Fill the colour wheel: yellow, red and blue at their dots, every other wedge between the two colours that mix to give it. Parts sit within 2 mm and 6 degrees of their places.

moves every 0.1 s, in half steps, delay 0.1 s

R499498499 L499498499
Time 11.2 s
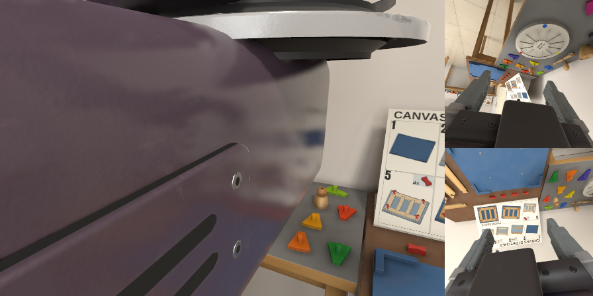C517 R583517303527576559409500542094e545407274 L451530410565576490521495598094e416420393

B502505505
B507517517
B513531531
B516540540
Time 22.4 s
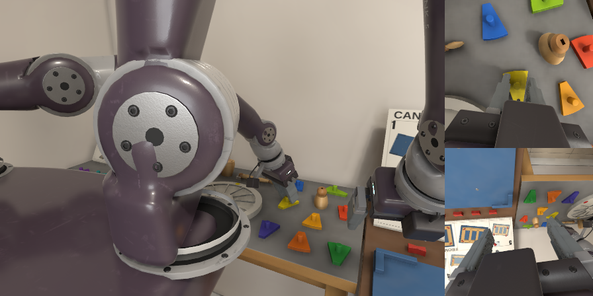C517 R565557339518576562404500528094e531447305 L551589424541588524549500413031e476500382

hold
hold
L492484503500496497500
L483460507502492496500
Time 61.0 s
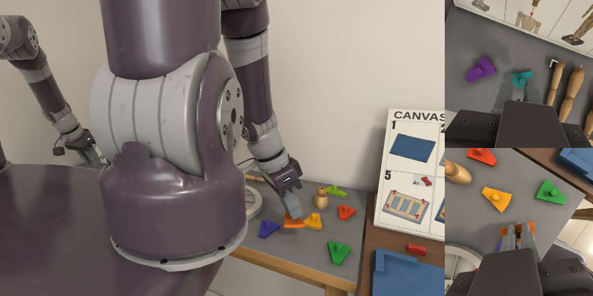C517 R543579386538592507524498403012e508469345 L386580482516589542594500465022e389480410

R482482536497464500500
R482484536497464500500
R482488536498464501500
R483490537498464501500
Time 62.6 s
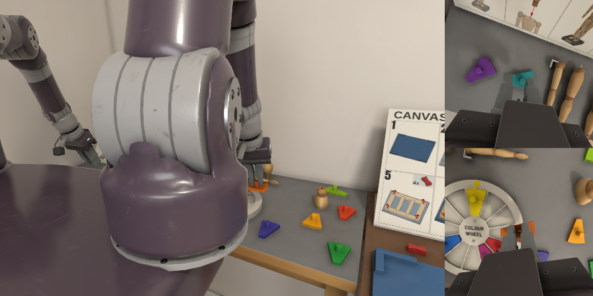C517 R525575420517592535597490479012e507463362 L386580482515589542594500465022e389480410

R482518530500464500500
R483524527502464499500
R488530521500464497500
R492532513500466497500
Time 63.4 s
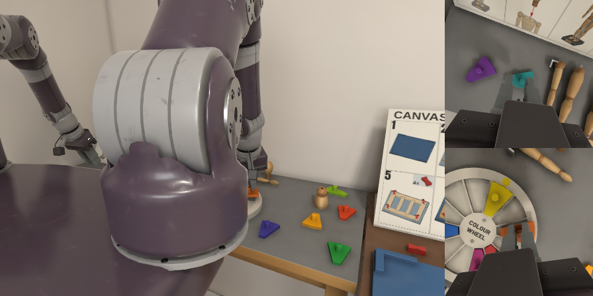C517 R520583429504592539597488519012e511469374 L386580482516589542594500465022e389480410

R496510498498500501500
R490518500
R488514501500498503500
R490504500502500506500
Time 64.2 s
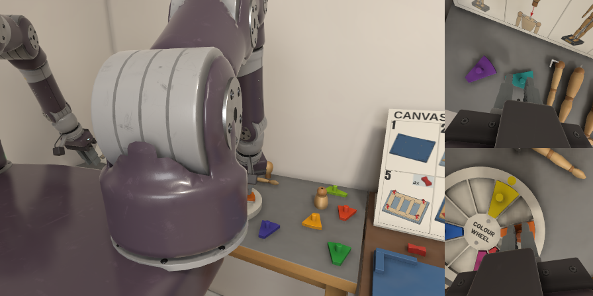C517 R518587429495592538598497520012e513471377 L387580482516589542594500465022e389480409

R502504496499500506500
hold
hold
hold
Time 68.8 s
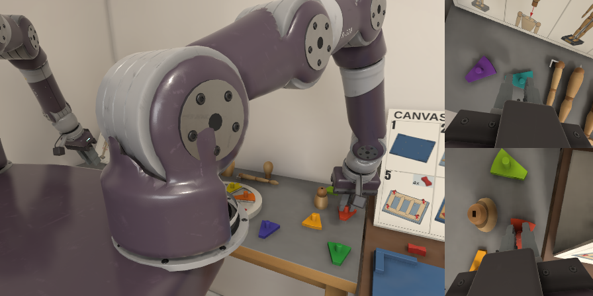C517 R583590411507590543598500483012e550480359 L387580482515589542594500465022e389480410

hold
R498482497500508500500
R498456494502524499500
R491430492503534498500
R479412485503536498500
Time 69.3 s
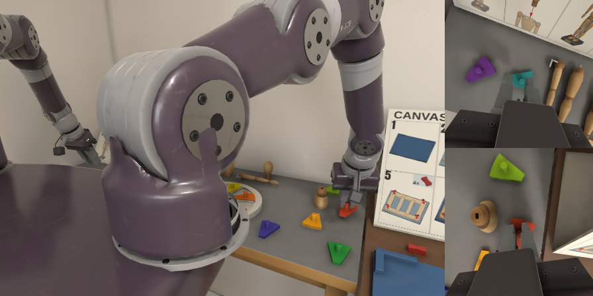C517 R583586411511590543597500474012e548476359 L387580482515589542594500465022e389480410

R466406478502534499500
R453410473502534499500
R450428472502532499500
R455452476500524500500
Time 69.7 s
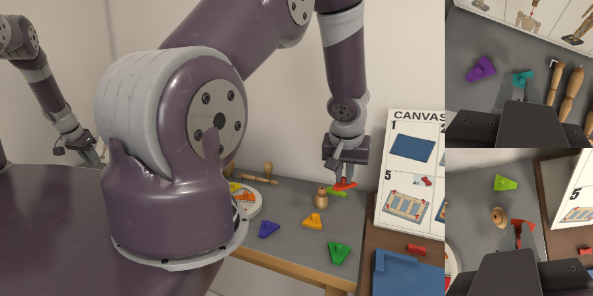C517 R577566407524588540587499450012e537458355 L387580482516589542594500465022e389480410

R460470480500518500500
R463474483500516500500e456484480
R458472484499518498500
R436466480499526498500
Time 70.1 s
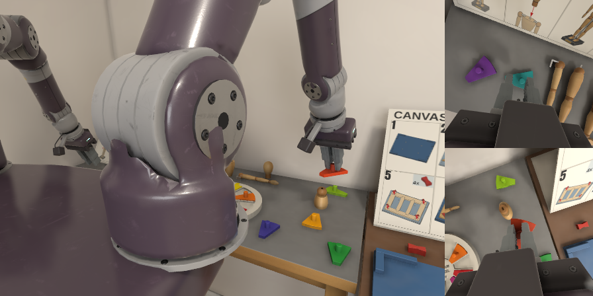C517 R569557404531588536577499437012e526450350 L387580482516589542594500465022e389480409

R415462483502532499500
R402472492502534499500
R400486506502536499500
R405502523502536499500
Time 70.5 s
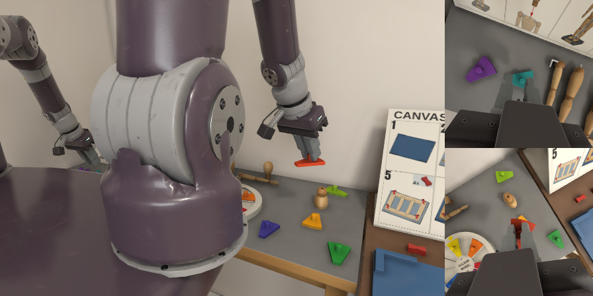C517 R552550400540587529561498421012e510447343 L386580482516589542594500465022e389480409

R410518533500536500500
R418534543500534500500
R425548547502534499500
R437562546500536497500
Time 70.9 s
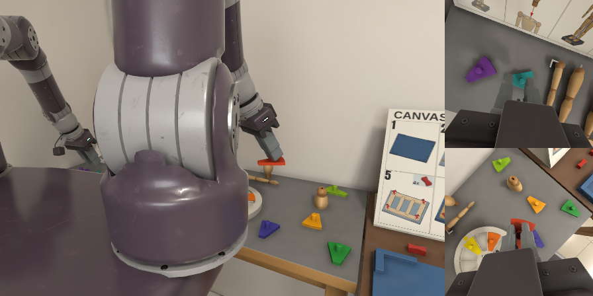C517 R533553407548586516538497407012e500452351 L386580483515589542594500465022e389480409

R449574542500536497500
R460588534502534499500
R473592525503534498500
R485584511503534498500
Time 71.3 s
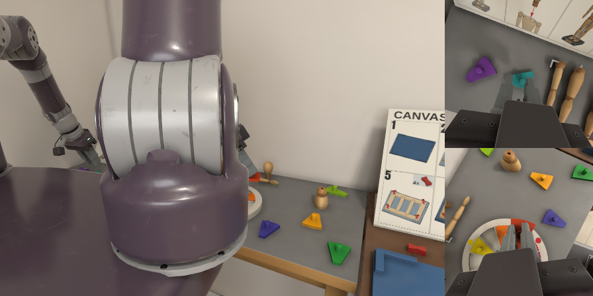C517 R521569416552585501511495401012e493468368 L386580483515589542594500465022e389480409

R494564502502530499500
R499536498500518500500
hold
hold
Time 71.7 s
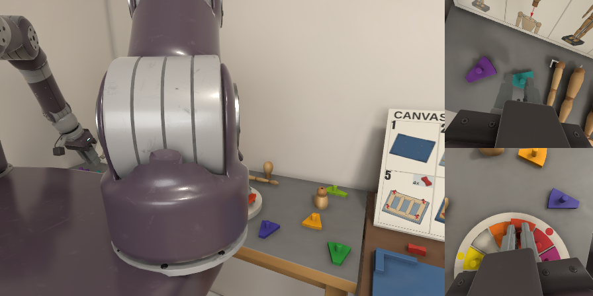C517 R519583418553584490490495401012e491483377 L386580483515589542594500465022e389480409

hold
hold
hold
R503500498
Re502510489
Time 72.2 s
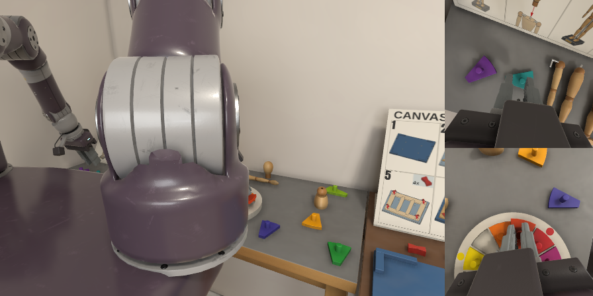C517 R519583418553584490490495401012e491483377 L386580483516589542594500465022e389480409

hold
hold
hold
R500510497
R498520497498500501500
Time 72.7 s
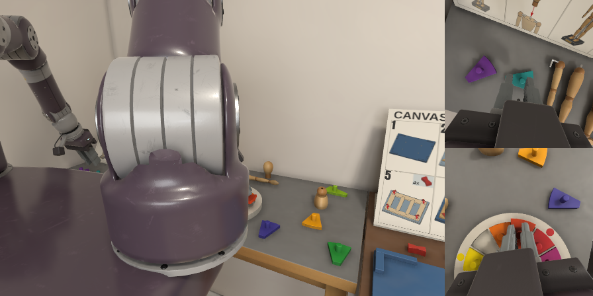C517 R519583418553584490490495401012e491484376 L386580482516589542594500465022e389480409

R494516499
R491506502501500504500
R494504499504500509500
R500504497508500511500
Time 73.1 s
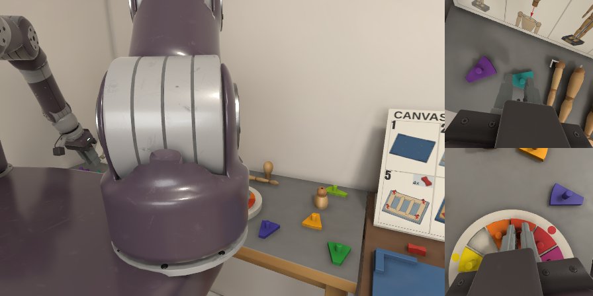C517 R518586418552585490490494401012e491486377 L386580483516589542594500465022e389480409

R503506498509500513500
R505506496505500511500
R502502496502500506500
R502500496
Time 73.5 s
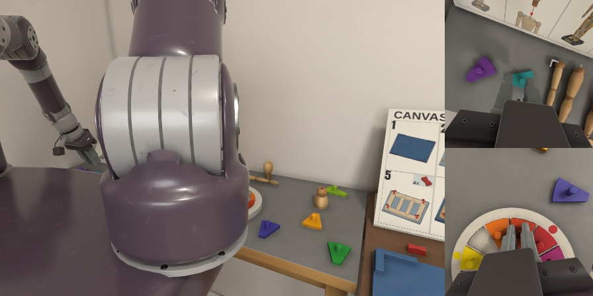C517 R518588418544590494490499401012e494484376 L386580482516589542594500465022e389480409

hold
hold
R502500496500500500511
hold
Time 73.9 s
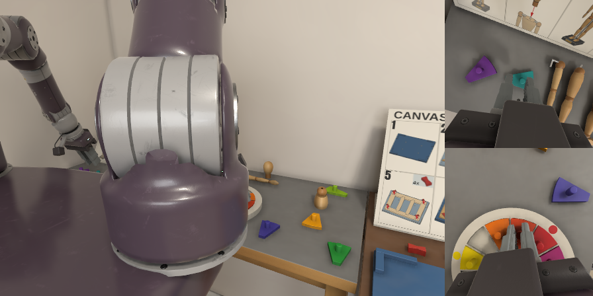C517 R518588418544590494490499401016e494483375 L386580482516589542594500465022e389480409

R502500499
hold
R506484495
R516460491501502502500
R533444484501504502500
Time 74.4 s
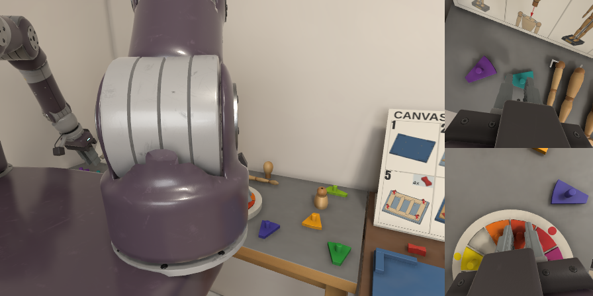C517 R519586417543590494490499401023e494483375 L386580483516589542594500465022e389480409

R556442471
R573450464500504500500
R583460461500504500500
R588472458500504500500
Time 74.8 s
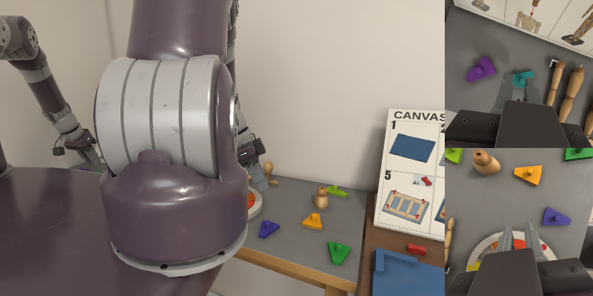C517 R532575412542590494487500401023e501472369 L386580482516589542594500465022e389480409

R590484457500504500500
R590496457500504500500
R588510458500504500500
R574528466500504500500
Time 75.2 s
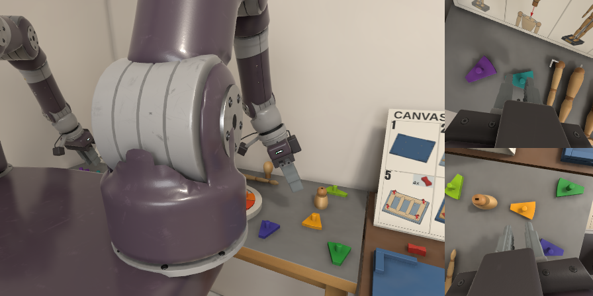C517 R551572403541591493485500401023e511468363 L386580482516589542594500465022e389480409

R551546475500504500500
R527540485
R508520494
hold
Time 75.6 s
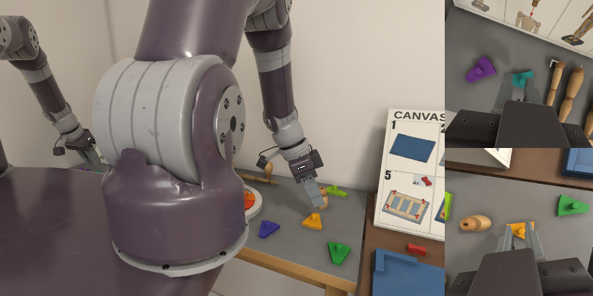C517 R560580399541591492483499402023e519473363 L387580483515589542594500465022e389480409

hold
R500498497
hold
R502504499500500500508
R500524497
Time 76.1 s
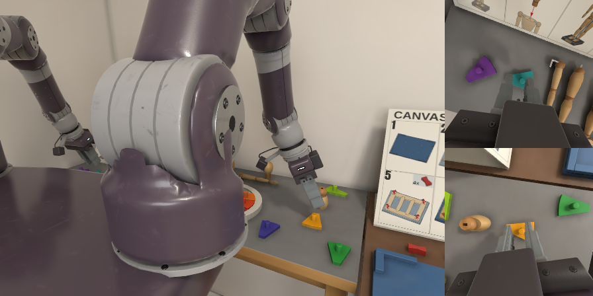C517 R560580399541591493483500402023e519474363 L386580482516589542594500465022e389480409

R501542494
R501542494
R500530497503500500500
R499516498
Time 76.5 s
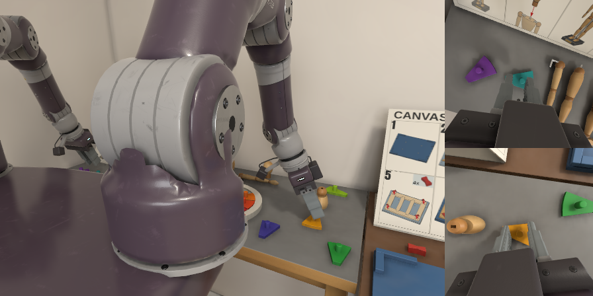C517 R560588398541591492482499402031e520479365 L386580482516589542594500465022e389480409

R500504497
R500498497500500500500
hold
R502498499500500500469
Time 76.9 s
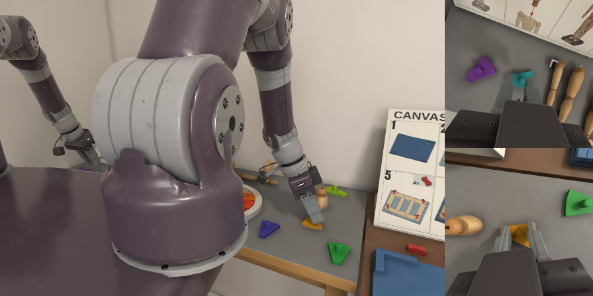C517 R560590398541591493482500402031e520481366 L386580482516589542594500465022e389480409

hold
hold
hold
R499496498500498500500
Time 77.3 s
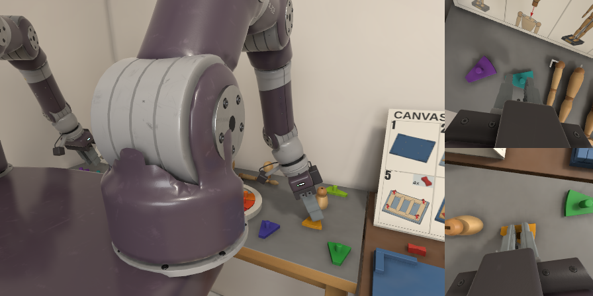C517 R560590398541591493482500402011e520481366 L386580482516589542594500465022e389480409

R500480503500484500500
R500464507498470501500
R501458512498464501500
R500458517497462500500
